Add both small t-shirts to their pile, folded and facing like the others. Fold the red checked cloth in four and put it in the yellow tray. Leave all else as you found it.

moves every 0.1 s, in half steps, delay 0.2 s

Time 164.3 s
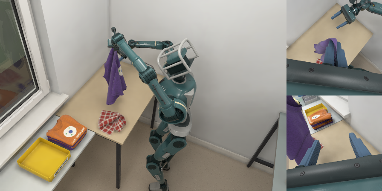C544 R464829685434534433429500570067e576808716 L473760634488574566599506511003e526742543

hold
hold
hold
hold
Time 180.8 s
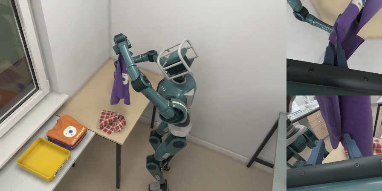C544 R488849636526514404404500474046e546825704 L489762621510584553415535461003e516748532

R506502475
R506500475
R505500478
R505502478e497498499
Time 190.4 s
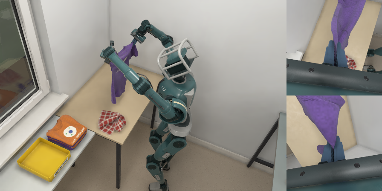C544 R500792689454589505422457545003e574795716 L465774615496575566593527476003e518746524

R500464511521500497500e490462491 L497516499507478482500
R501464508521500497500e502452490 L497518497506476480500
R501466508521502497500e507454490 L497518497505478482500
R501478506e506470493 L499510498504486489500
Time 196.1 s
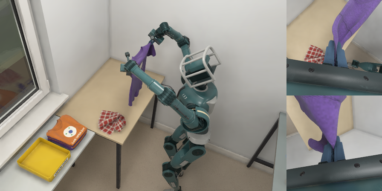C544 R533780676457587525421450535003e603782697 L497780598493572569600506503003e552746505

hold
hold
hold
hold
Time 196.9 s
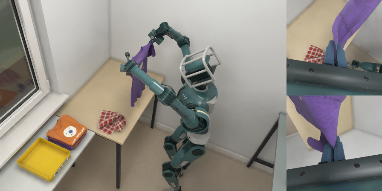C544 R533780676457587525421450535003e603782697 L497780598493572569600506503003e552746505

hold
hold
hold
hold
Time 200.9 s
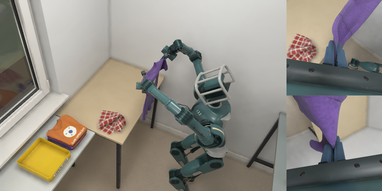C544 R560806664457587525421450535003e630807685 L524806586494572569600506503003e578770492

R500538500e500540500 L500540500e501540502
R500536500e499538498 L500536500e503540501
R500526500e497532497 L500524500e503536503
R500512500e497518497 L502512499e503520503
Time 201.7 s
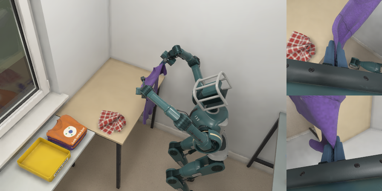C544 R560817664457587525421450535003e630819684 L524817586494572569600506503003e579783492

hold
hold
hold
hold
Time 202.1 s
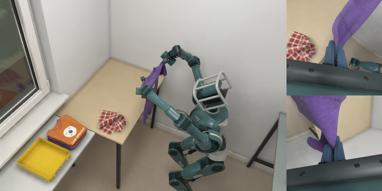C544 R560817664457587525421450535003e630819684 L524817586494572569600506503003e579783492

hold
hold
hold
hold
hold
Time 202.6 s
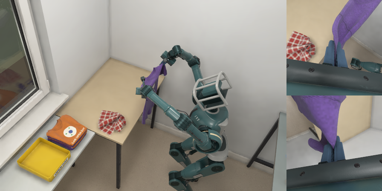C544 R560817664457587525421450535003e630819684 L524817586494572569600506503003e579783492

hold
hold
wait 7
R504518509498500496500 L503524507
R508538518498500495500 L507548516
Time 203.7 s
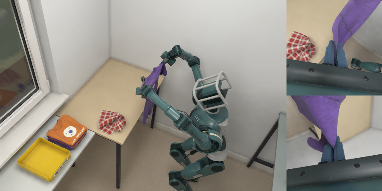C544 R560817664457587525421450535003e630820684 L524817586494572569600506503003e579783492

R510546522498500495500 L507558521
R509544520497500493500 L507556521
R509544520497500493500 L508554518
R509544520497500493500 L508556518
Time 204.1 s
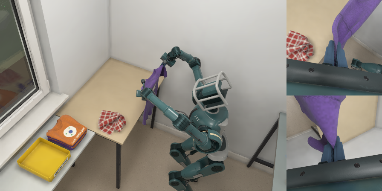C544 R562824667460588524419453536003e633823686 L525825589494572569600506503003e577785493

R509544520498500495500 L508556518
R509544520498500495500 L508556518
R509544520497502493500 L506556519
R509540520497502493500 L506552519
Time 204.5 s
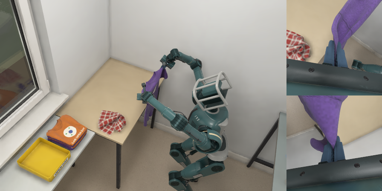C544 R563833671464591522417458537003e637829687 L527837593494572569600506503003e575787495

R506524513 L505532511
R503508503
hold
hold
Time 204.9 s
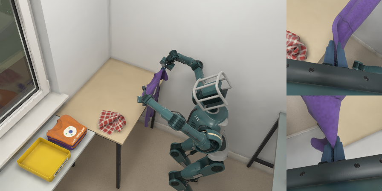C544 R565841676468593520416463539003e641833688 L528848597494572569600506503003e572790497

hold
hold
hold
R498498501
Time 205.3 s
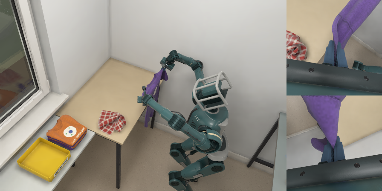C544 R565841675468593521416463539003e641833688 L529848597494572569600506503003e572790497

hold
hold
hold
hold
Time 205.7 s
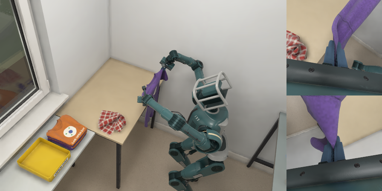C544 R565841675468593521416462539003e640832688 L528848597494572569600506503003e572790497

B502499500
B509497500
B519494500
B530491500
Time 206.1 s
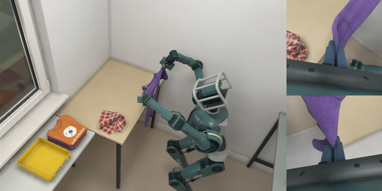C544 R565841675468593521416462539003e640832688 L528847597494572569600506503003e572790497

B539489501
B547486501
B553484500
R499502503 B559482500
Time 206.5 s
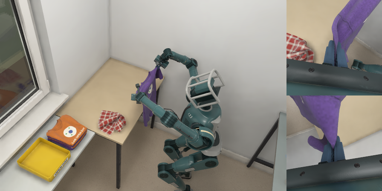C544 R551841681468592521416462538003e629833693 L515847602493572569600506503003e561790502

B562481501
B564481501
B564481500
B562481500
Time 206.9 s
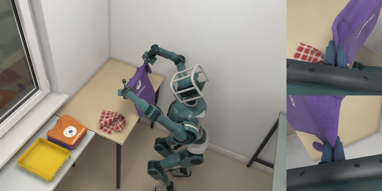C544 R529841691468593520416462538003e605833704 L493847612493572569600506503003e537790512

B559482501
B554484501
B547486500
B539489500
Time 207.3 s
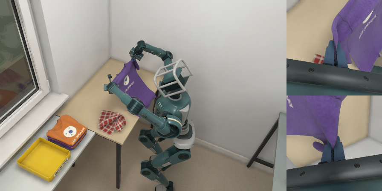C544 R503841702468593520416463538003e579833715 L467848623493572569600506503003e511790524

B529491500
B520494501
B510497500
hold
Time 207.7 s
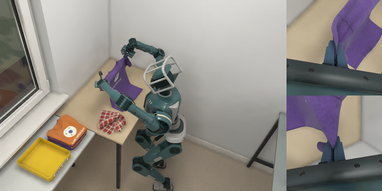C544 R485841709468593520415463538003e561833722 L449848630493572569600506503003e494790531

hold
hold
hold
hold
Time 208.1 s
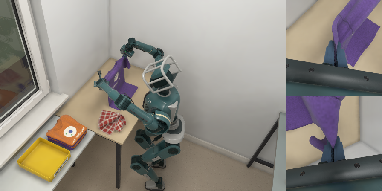C544 R484841710468593520416462538003e559833723 L448847631493572569600506503003e492790532

hold
hold
hold
hold
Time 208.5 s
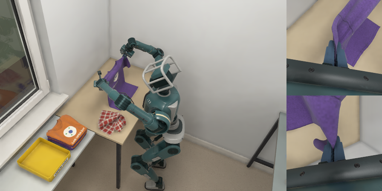C544 R484841710468593520416462538003e559833723 L448848631493572569600506503003e492790532

hold
hold
hold
hold
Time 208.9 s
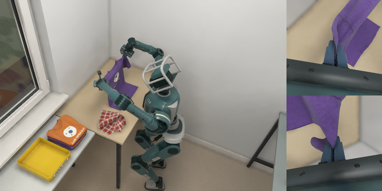C544 R484841710468593520416462538003e559833723 L447848631493572569600506503003e492790532

hold
hold
hold
hold
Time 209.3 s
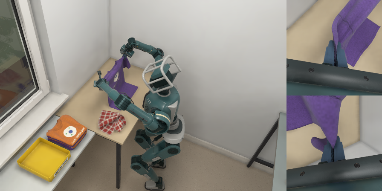C544 R484841710468593520416462538003e559833723 L447848631493572569600506503003e492790532

hold
hold
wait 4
R500496500 L500496500
R500486500e500486500 L500486500e500486500
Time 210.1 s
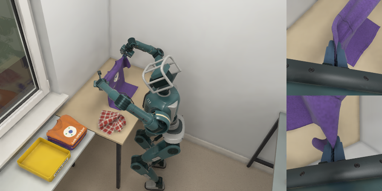C544 R484841710468593520416462538003e559833723 L447848631493572569600506503003e492790532

R500472500e500472500 L500472500e500472500
R500462500e500462500 L500462500e500462500
R500454500e497458499 L500454500e502458499
R500450500e497456499 L500450500e502456499
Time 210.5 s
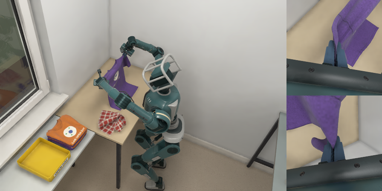C544 R484838710468593520416462538003e559829723 L447844631493572569600506503003e492787532

R500452500e497456499 L500452500e502456499
R500456500e500458500 L500456500e502456499
R500460500e500458500 L500460500e500458500
R500460500e502458499 L500460500e500458500
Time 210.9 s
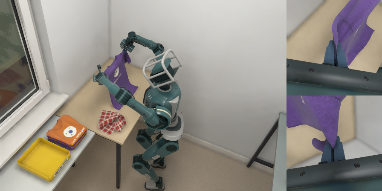C544 R483826710468593520415462538003e558820723 L448833631493572569600506503003e492777532

R500458500e500458500 L500458500e500458500
R500458500e500458500 L500458500e500458500
R500460500e500460500 L500460500e500458500
R500458500e500458500 L499458498e500458500
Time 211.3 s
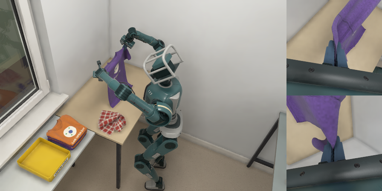C544 R484817710468593520416463538003e558811723 L448824631493572569600506503003e492768532

R501458502e500458500 L499458498e500458500
R500458500e502458499 L500458500e500458500
R500460500e500458500 L500458500e500458500
R500460500e502460499 L500462500e500460500
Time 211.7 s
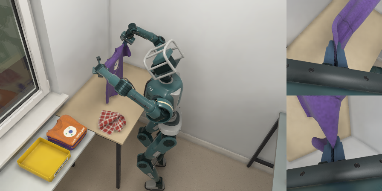C544 R483809710468593520416462538003e558802723 L447816631493572569600506503003e492759532

R500468500e503464501 L500468500e498462501
R500478500e504472500 L500480500e496470500
L500490500
L500498500
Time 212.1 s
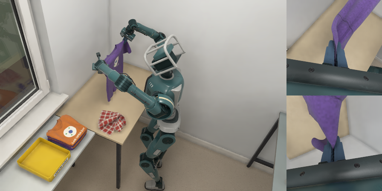C544 R483801710468593520416463538003e559793723 L447807631493572569600506503003e492750532

hold
hold
hold
hold
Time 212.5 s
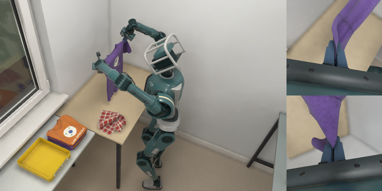C544 R483800710468593520416463538003e559791723 L447806631493572569600506503003e492748532

B499500500
B494503500
B485507500
B473512499
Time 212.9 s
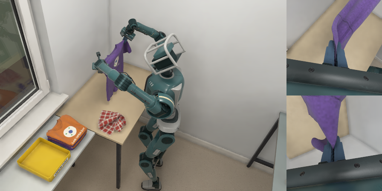C544 R483800710468593520416463538003e559791723 L447806631493572569600506503003e492748532

B462517499
B454521499
B448524499
B444525498
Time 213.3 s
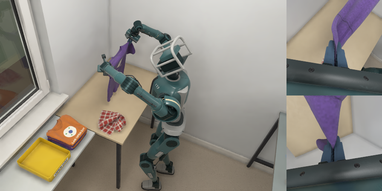C544 R493800704468593520416463538003e569791717 L457806625494572569600506503003e502748526

R502498499 B442526498
B443526498
B446524499
B452521499
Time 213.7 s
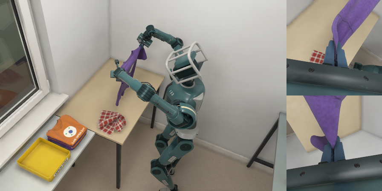C544 R520800689468593521416462539003e592791704 L483806611494572569600506502003e524748513

B461518499
B471514499
B482508499
B492503500
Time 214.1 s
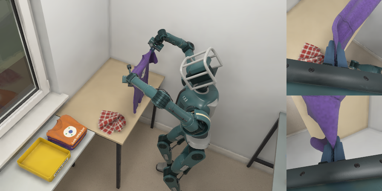C544 R539800678468592521416462539003e613791692 L502806600494572569600506502003e544748501

hold
hold
hold
hold
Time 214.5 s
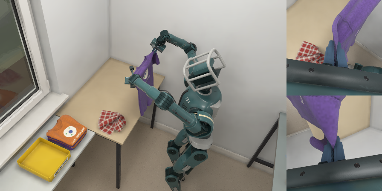C544 R542800677468593521416462539003e618791689 L505806598494572569600506502003e548748498

hold
hold
hold
hold
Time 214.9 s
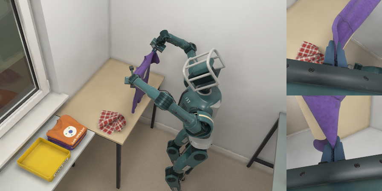C544 R542800677468593521416462539003e617791689 L505806598494572569600506502003e548748498

hold
hold
hold
hold
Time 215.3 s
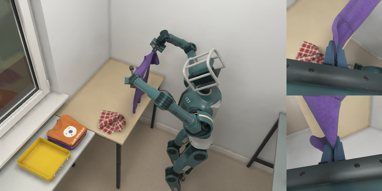C544 R542800677468593521416462539003e618791689 L505806598494572569600506502003e548748498

hold
hold
hold
hold
